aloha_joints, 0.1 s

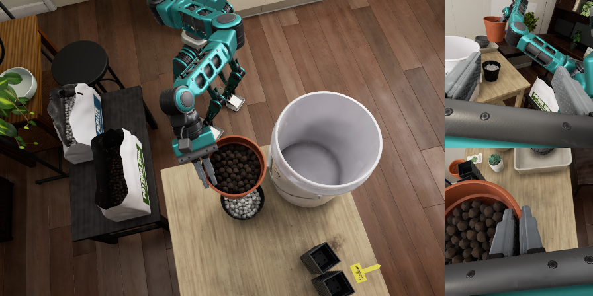R joints 107 7 75 74 -67 -74 134, 507 -647 489, 61 -43 -66, -60 -80 -4, 10. L joints 67 37 3 135 -70 74 18, 260 98 618, 19 -98 -7, -98 -19 -3, 94. Torso joints 244. Camera 691 -786 1257, -24 27 -93, 84 54 -6
[1.165, 0.651, 0.046, 2.354, -1.222, 1.283, 0.319, 1.00, 1.875, 0.117, 1.308, 1.286, -1.172, -1.291, 2.331, 0.10, 0.244]

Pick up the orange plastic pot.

[1.163, 0.652, 0.049, 2.355, -1.220, 1.284, 0.319, 1.00, 1.892, 0.059, 1.251, 1.212, -1.220, -1.306, 2.386, 0.00, 0.244]
